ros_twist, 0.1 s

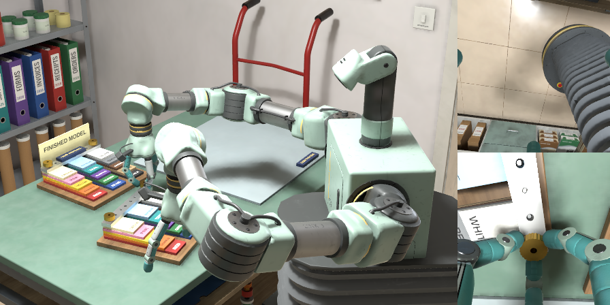R 559 -397 926, 0 0 -100, 44 -90 0, 22, tips 0 -20 146, 17 9 146, -16 9 146. L 428 150 1049, 0 0 -100, 0 -100 0, 142, tips 0 82 147, 71 -41 147, -71 -41 147. Base. Camera 369 1353 1840, -2 -90 -43, -100 3 -1

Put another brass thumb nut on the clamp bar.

right_twist: {linear: {x: 0.000, y: 0.000, z: 0.000}, angular: {x: 0.02, y: 0.01, z: -2.14}}
right_gripper: {position: 0.008}
right_thumb: {thumb_x: 0.000, thumb_y: 0.000, thumb_z: 0.000}
right_index: {index_x: 0.000, index_y: 0.000, index_z: 0.000}
right_middle: {middle_x: 0.000, middle_y: 0.000, middle_z: 0.000}
left_twist: {linear: {x: 0.000, y: 0.000, z: 0.000}, angular: {x: 0.00, y: 0.00, z: 0.00}}
left_gripper: {position: 0.142}
left_thumb: {thumb_x: 0.000, thumb_y: 0.000, thumb_z: 0.000}
left_index: {index_x: 0.000, index_y: 0.000, index_z: 0.000}
left_middle: {middle_x: 0.000, middle_y: 0.000, middle_z: 0.000}
cmd_vel: {linear: {x: 0.000, y: 0.000}, angular: {z: 0.00}}
